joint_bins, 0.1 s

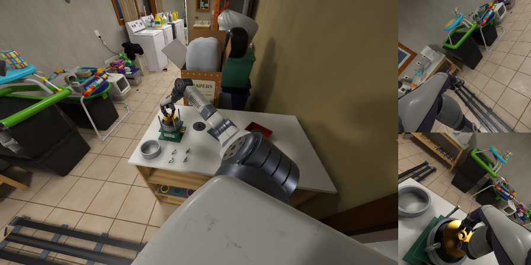R joints 28 46 7 76 58 -80 -32, 581 -518 161, 1 0 -100, 95 32 0, 15, tips 14 29 124, 23 60 125, 6 58 125, -10 43 56, -22 41 51. L joints 93 12 -67 83 55 -98 61, 625 -5 405, 0 0 -100, -100 0 0, 96, tips 15 12 123, 21 -106 124, 4 -106 125, -13 -107 122, -28 -104 102. Torso joints 788. Base. Head -58 46. Camera 92 -68 661, 37 -60 -72, -85 -52 0

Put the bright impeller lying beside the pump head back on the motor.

127 127 128 127 128 130 127 0 128 128 128 128 128 128 128 128 128 128 128 128 128 128 128 128 128 128 128 128 128 128 255 128 128 128 128 128 128 128 128 128 128 128 128 128 128 128 128 128 128 128 128 128
